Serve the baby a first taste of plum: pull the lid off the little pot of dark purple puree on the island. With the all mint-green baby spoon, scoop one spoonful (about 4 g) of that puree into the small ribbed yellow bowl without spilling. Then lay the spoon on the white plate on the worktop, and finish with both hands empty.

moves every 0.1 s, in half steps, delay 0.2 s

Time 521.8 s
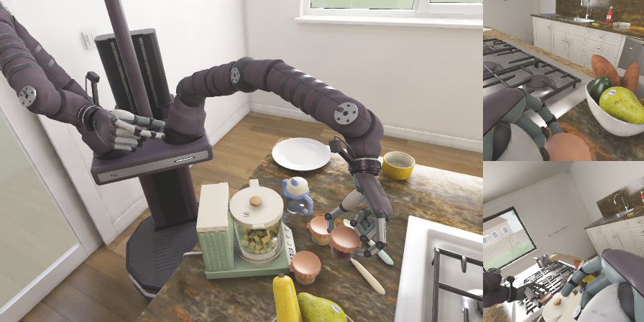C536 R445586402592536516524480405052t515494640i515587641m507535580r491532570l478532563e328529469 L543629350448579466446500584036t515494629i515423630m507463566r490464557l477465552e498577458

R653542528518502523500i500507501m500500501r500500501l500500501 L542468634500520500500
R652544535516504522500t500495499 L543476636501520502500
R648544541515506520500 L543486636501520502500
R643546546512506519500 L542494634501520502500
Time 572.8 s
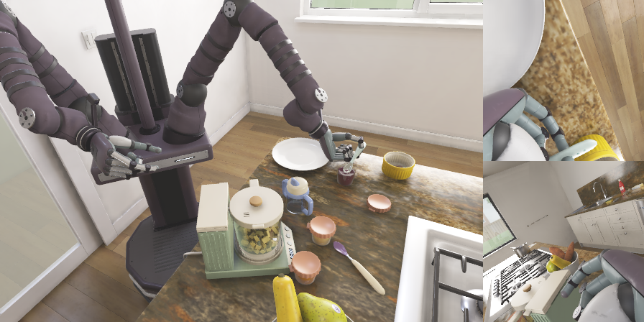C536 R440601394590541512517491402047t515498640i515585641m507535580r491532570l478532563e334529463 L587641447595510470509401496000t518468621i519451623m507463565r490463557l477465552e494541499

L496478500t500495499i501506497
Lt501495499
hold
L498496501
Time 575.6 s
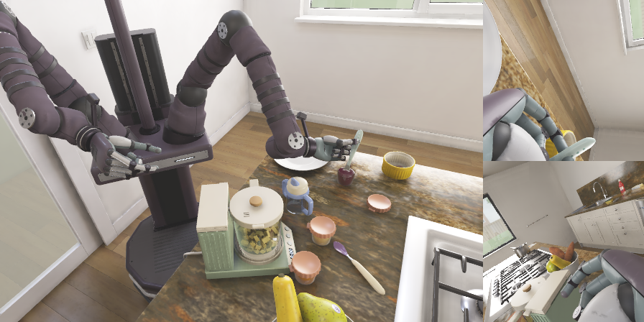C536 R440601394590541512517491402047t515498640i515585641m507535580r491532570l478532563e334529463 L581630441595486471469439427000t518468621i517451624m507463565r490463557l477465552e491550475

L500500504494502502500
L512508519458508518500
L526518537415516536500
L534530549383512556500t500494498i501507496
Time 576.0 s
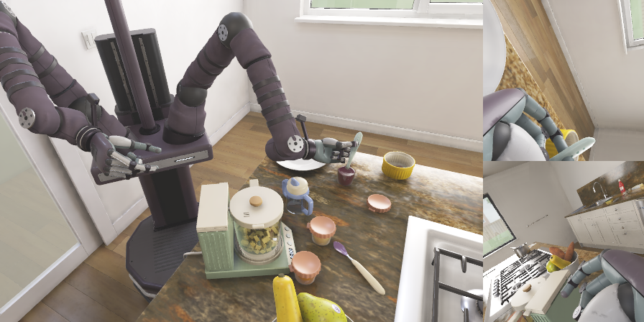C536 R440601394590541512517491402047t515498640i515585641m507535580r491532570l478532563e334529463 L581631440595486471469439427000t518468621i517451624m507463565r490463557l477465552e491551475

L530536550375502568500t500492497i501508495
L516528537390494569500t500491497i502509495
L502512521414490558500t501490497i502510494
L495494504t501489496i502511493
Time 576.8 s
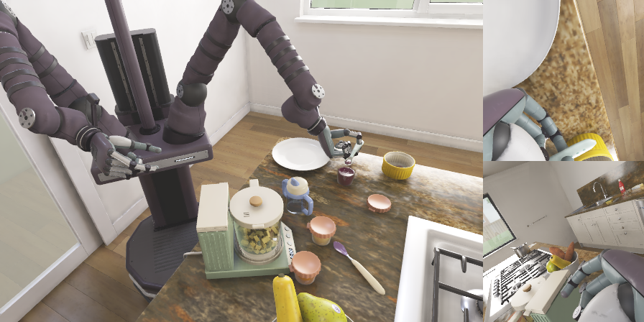C536 R440601394590541512517491402047t515498640i515585641m507535580r491532570l478532563e334529463 L586638449597508475510401506000t518467621i517451623m507463565r490463557l477465552e493539502

L500498496502508499500
Li501506496
hold
hold
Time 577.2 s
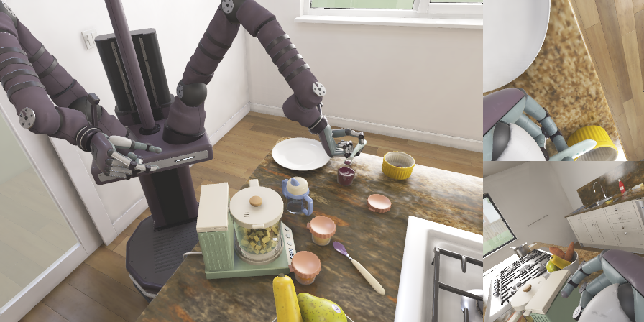C536 R440601394590541512517491402047t515498640i515585641m507535580r491532570l478532563e334529463 L587637447595507469509400503000t518468621i517451624m507463565r490463557l477465552e493539502

hold
hold
hold
hold
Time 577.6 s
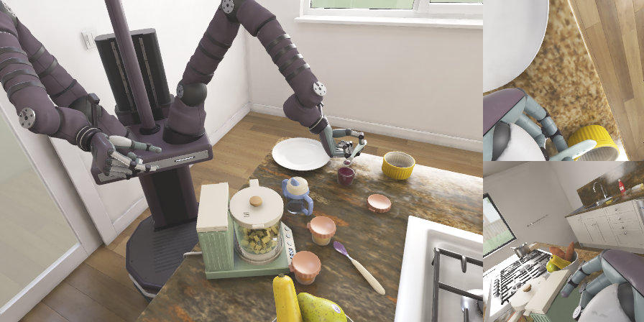C536 R440601394590541512517491402047t515498640i515585641m507535580r491532570l478532563e334529463 L587637446595508468509400503000t518468621i517451623m507463565r490463557l477465552e493539502

hold
hold
hold
hold
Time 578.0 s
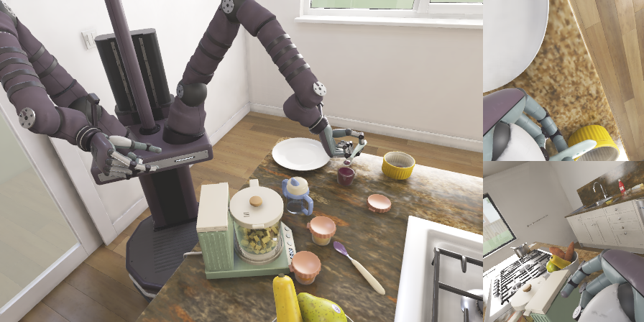C536 R440601394590541512517491402047t515498640i515585641m507535580r491532570l478532563e334529463 L587637446595508468509400503000t518468621i517451623m507463565r490463557l477465552e493539502

L501498506498496501500
L506498508496494500500
L519496514494490501500
L530496515494490501500
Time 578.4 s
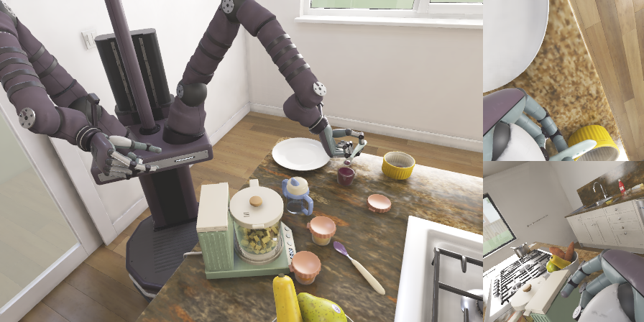C536 R440601394590541512517491402047t515498640i515585641m507535580r491532570l478532563e334529463 L587637446595508468509400503000t518468621i517451623m507463565r490463557l477465552e493539502

L544492521496490502500
L554490525498490501500
L564490527498490501500
L570490527498490501500
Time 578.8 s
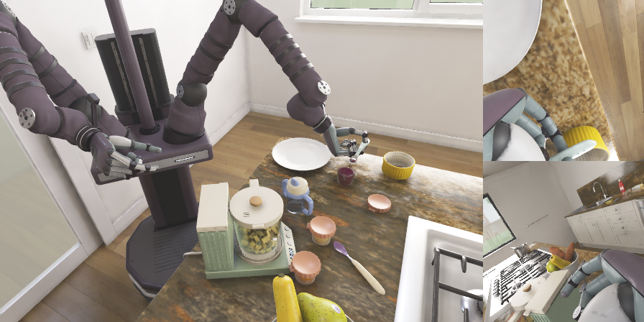C536 R440601394590541512517491402047t515498640i515585641m507535580r491532570l478532563e334529463 L591637449596507473510401507000t518468621i517451623m507463565r490463557l477465552e494540502

L578492530500490500500
L580494529500490500500
L578498530500490500500
L577500528499490498500
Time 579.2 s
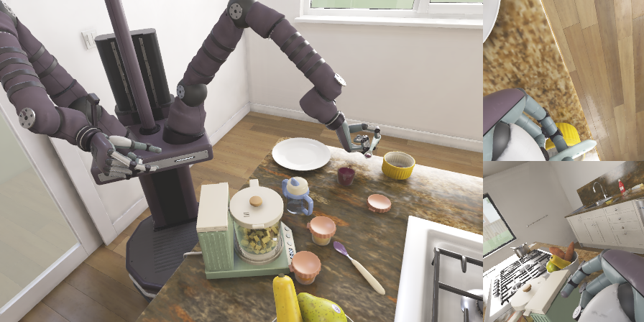C536 R440601394590541512517491402047t515498640i515585641m507535580r491532570l478532563e334529463 L602636453598508479510401508000t518468621i517451623m507463565r490463557l477465552e498543501

L573502528499490498500
L566502526499490498500
L556504524500490500500
L546502522500492500500
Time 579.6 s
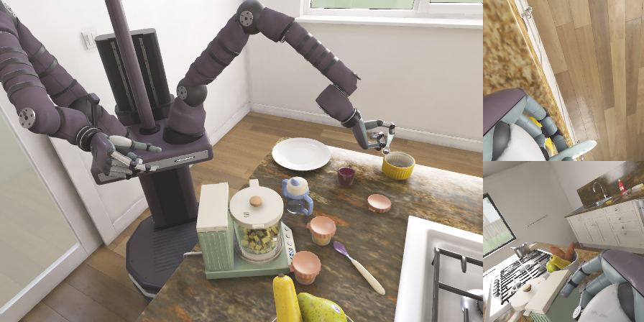C536 R440601394590541512517491402047t515498640i515585641m507535580r491532570l478532563e334529463 L616636458599508485509401508000t518468621i517451623m507463565r490463557l477465552e504549502

L533502516500492500500
L521500513502492499500
L506496504509492496500
L499490498518496492500
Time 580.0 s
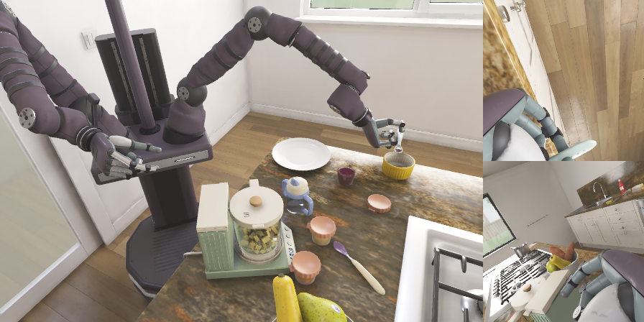C536 R440601394590541512517491402047t515498640i515585641m507535580r491532570l478532563e334529463 L624637462599508490508401509000t518468621i517451623m507463565r490463557l477465552e509554503

L492486491534498488500t501494498i501506497
L490482487545498483500
L491476484552498480500
L491472484554498479500t501493498i502507496
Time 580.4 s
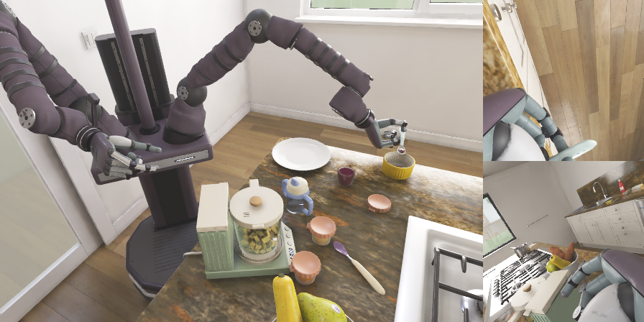C536 R440601394590541512517491402047t515498640i515585641m507535580r491532570l478532563e334529463 L625637462600505494505400501000t518468621i517451623m507463565r490463557l477465552e509554499

L491472484554498479500t501492497i502509495
L489474485557498480500t501491496i502510494
L488474483556496478500t501490496i501511493
L488474483556496478500t501489496i502512493
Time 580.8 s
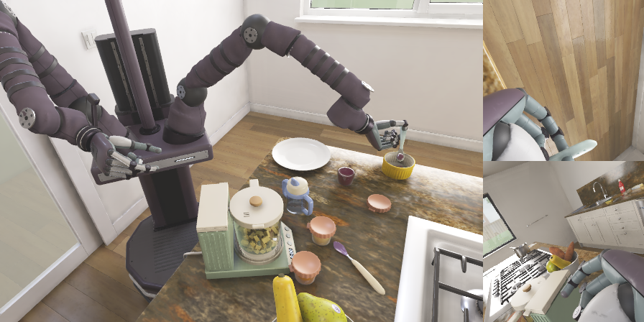C536 R440601394590541512517491402047t515498640i515585641m507535580r491532570l478532563e334529463 L624633459600496494495404472000t518468621i518451624m507463565r490463557l477465552e506556488

L491474484556498478500t501488495i503512492
L490474487554498479500
L492478486547498482500
L492482491538498486500
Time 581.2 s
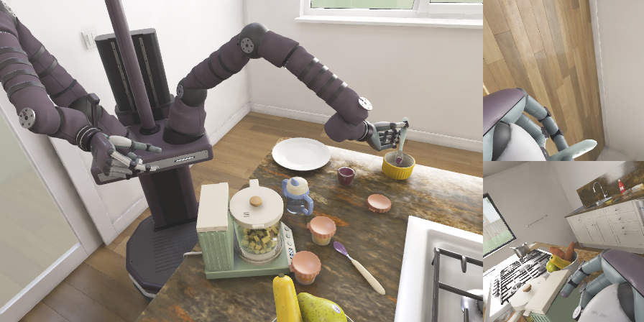C536 R440601394590541512517491402047t515498640i515585641m507535580r491532570l478532563e334529463 L623629457599488493486416447000t518467621i518451623m507463565r490463557l477465552e504561479

L493488494525498492500
Lt501492498i502509495
Lt501495499i501506497
hold
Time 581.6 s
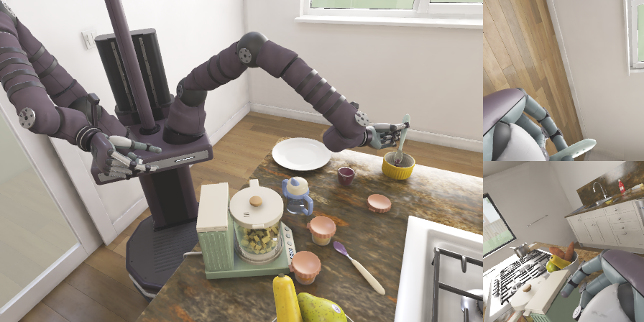C536 R440601394590541512517491402047t515498640i515585641m507535580r491532570l478532563e334529463 L622626454598481489480436426000t518467620i517451623m507463565r490463557l477465552e503564473

hold
hold
hold
hold
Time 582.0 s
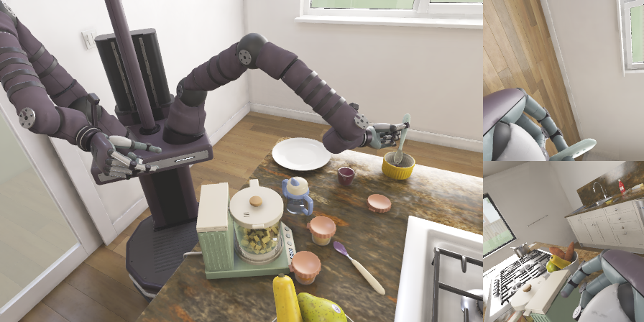C536 R440601394590541512517491402047t515498640i515585641m507535580r491532570l478532563e334529463 L622626454598481489479437425000t518468621i517451624m507463565r490463557l477465552e503565472

hold
hold
L498494501
L494480501e492492497
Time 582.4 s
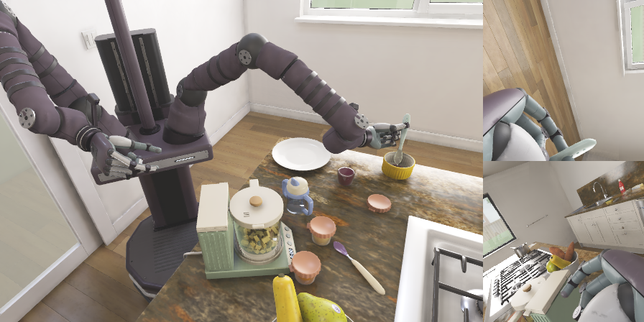C536 R440601394590541512517491402047t515498640i515585641m507535580r491532570l478532563e334529463 L622626454598481489479437425000t518468621i517451624m507463565r490463557l477465552e503565472

L488464498
L476444495500502500500
L463436494498504501500
L434446489497510503500
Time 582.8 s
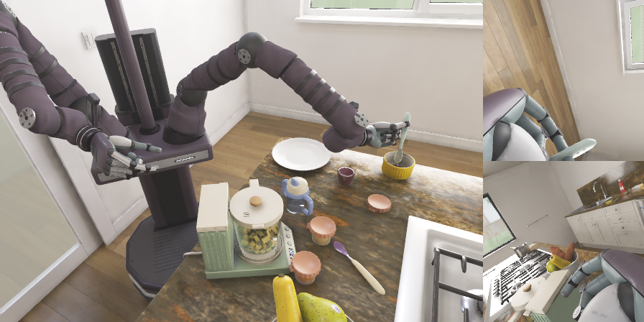C536 R440601394590541512517491402047t515498640i515585641m507535580r491532570l478532563e334529463 L621624454598481489479437425000t518468621i517451624m507463565r490463557l477465552e502564472

L407464485497516508500
L385482479496520510500
L376492479496522510500t500494498i501507496
L377500476495520509500t500493497i502508495
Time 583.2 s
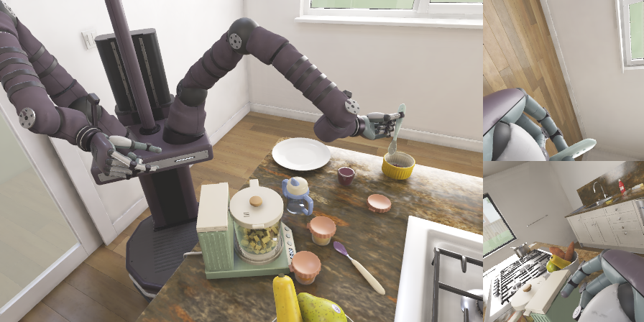C536 R440601394590541512517491402047t515498640i515585641m507535580r491532570l478532563e334529463 L613615452597482485477436427000t518468621i517451624m507463565r490463557l477465552e496554477

L386506477497518508500t500492497i502509494
L409510480t500490496i502511493
L433512485t501489496i502512493
L459510491t501488495i503513492
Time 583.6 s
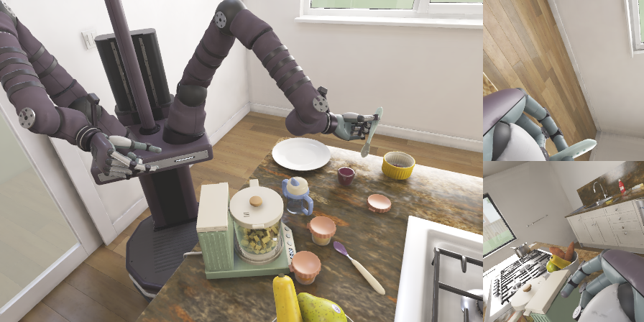C536 R440601394590541512517491402047t515498640i515585641m507535580r491532570l478532563e334529463 L594615448596488474473433431000t518468621i518451624m507463565r490463557l477465552e488543484

Lt501492497i502509494
L491500499t500495499i501506497
hold
hold
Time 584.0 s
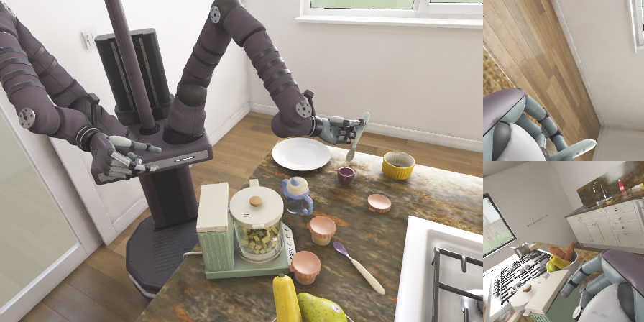C536 R440601394590541512517491402047t515498640i515585641m507535580r491532570l478532563e334529463 L585617446595489472472433432000t518467621i517451623m507463565r490463557l477465552e486541485

L497506497499502498500t501495498
L493516494497504497500
L490530491495506493500
L486538488495508493500
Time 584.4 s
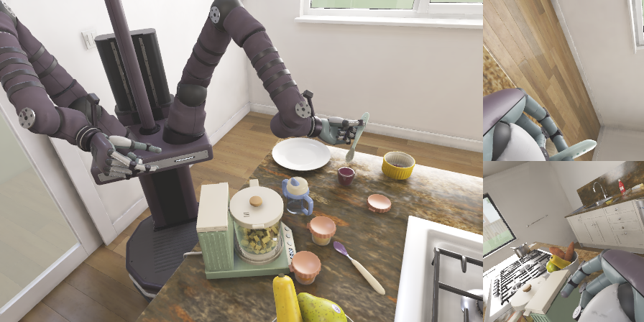C536 R440601394590541512517491402047t515498640i515585641m507535580r491532570l478532563e334529463 L585617446595489472472433432000t518468621i517451624m507463565r490463557l477465552e486541485

L486542487497508493500
L486540487
L486536487500502496500
L486532488
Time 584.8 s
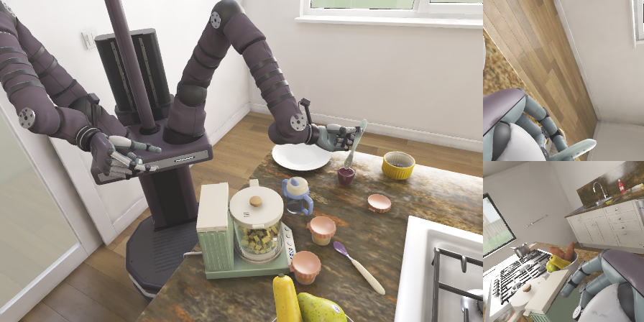C536 R440601394590541512517491402047t515498640i515585641m507535580r491532570l478532563e334529463 L583623443594485468467432435000t518468621i517451624m507463565r490463557l477465552e487544480

L487528490
L490522491502500499500
hold
hold
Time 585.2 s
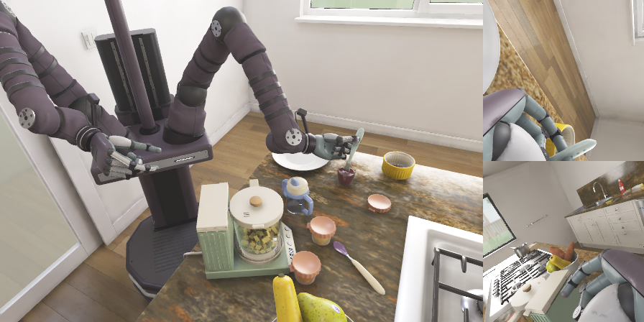C536 R440601394590541512517491402047t515498640i515585641m507535580r491532570l478532563e334529463 L581629441593483468465433435000t518468621i517451624m507463565r490463557l477465552e487548475

hold
L500500504493502503500
L513508521461506521500
L528518536424510541500
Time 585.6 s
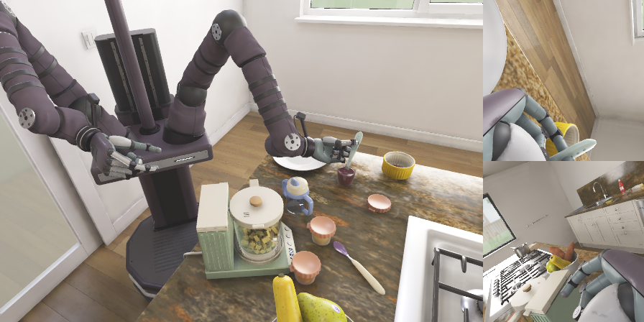C536 R440601394590541512517491402047t515498640i515585641m507535580r491532570l478532563e334529463 L580631440593483467465433434000t518468621i517451624m507463565r490463557l477465552e487549473

L536530550396506562500t500494498i501507495
L532536549385498573500t500493498i502508495
L516528537397492570500t500492497i502510494
L501514523416488558500t501490496i502511493
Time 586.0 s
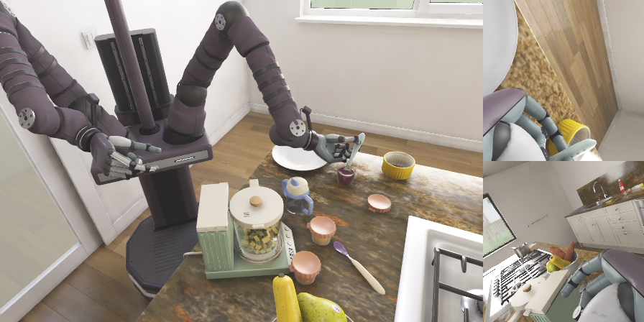C536 R440601394590541512517491402047t515498640i515585641m507535580r491532570l478532563e334529463 L584634444594489469476411460000t518468621i517451624m507463565r490463557l477465552e490544484

L492496508449488535500t501489496i502512493
L489486500480490515500t501488496i503513492
L489484494499496503500t501490496i502511493
L489488494506498498500t501494498i502507495
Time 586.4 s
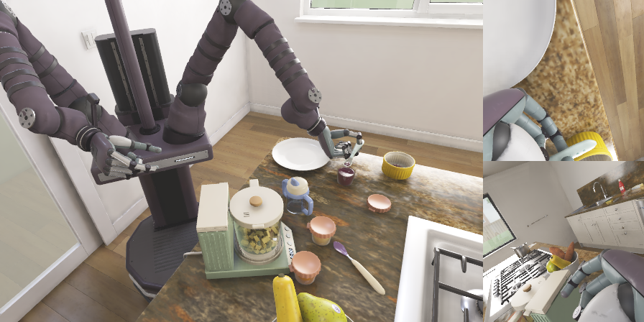C536 R440601394590541512517491402047t515498640i515585641m507535580r491532570l478532563e334529463 L586638449597507476509401508000t518468621i517451623m507463565r490463557l477465552e491539499

Lt500495498i501506496
hold
L498498501
hold
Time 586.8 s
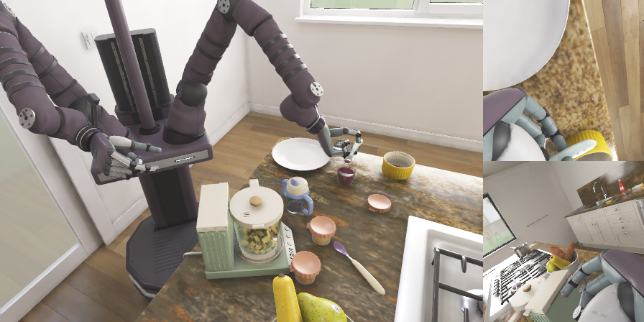C536 R440601394590541512517491402047t515498640i515585641m507535580r491532570l478532563e334529463 L585637448597508478510401508000t518468621i517451623m507463565r490463557l477465552e490538500

hold
hold
hold
hold
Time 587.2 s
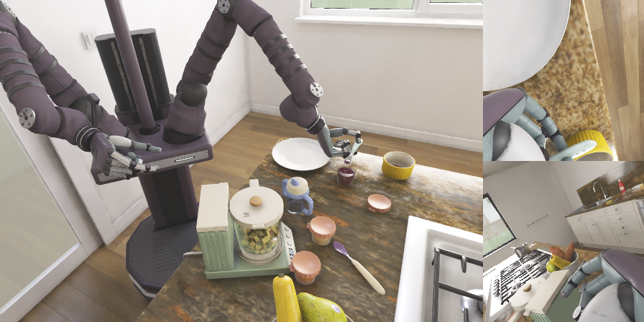C536 R440601394590541512517491402047t515498640i515585641m507535580r491532570l478532563e334529463 L585637448597508478510401508000t518468621i517451623m507463565r490463557l477465552e490538500

hold
hold
hold
hold
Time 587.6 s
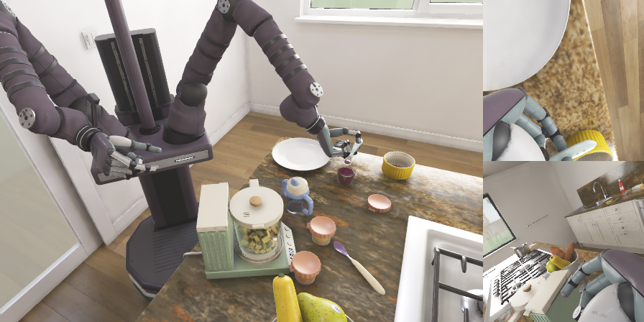C536 R440601394590541512517491402047t515498640i515585641m507535580r491532570l478532563e334529463 L585637448597508478510401508000t518468621i517451623m507463565r490463557l477465552e490538500

hold
hold
hold
hold
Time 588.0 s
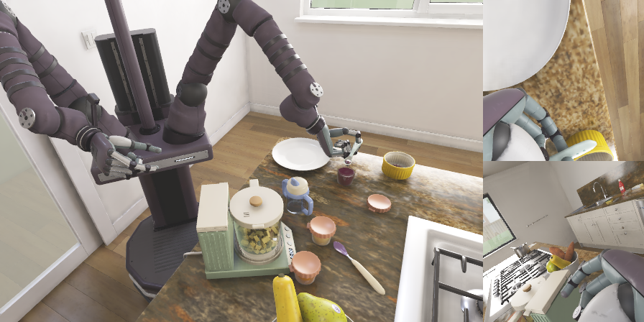C536 R440601394590541512517491402047t515498640i515585641m507535580r491532570l478532563e334529463 L585637448597508478510401508000t518468621i517451623m507463565r490463557l477465552e490538500

hold
hold
hold
hold
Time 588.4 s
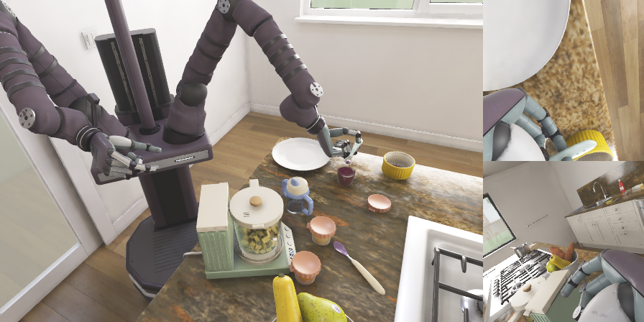C536 R440601394590541512517491402047t515498640i515585641m507535580r491532570l478532563e334529463 L585637448597508478510401508000t518468621i517451623m507463565r490463557l477465552e490538500

hold
hold
hold
hold
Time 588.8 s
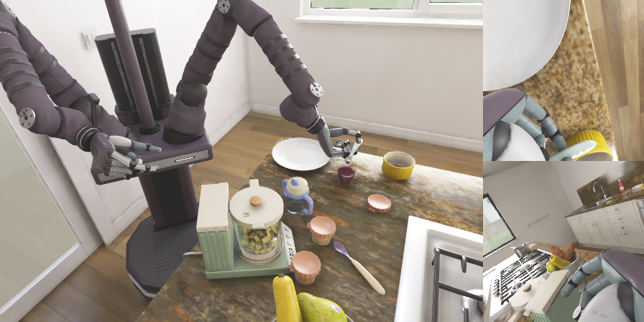C536 R440601394590541512517491402047t515498640i515585641m507535580r491532570l478532563e334529463 L585637448597508478510401508000t518468621i517451623m507463565r490463557l477465552e490538500

hold
L502496504500498500500
L508496508498496501500
L520496511498494501500
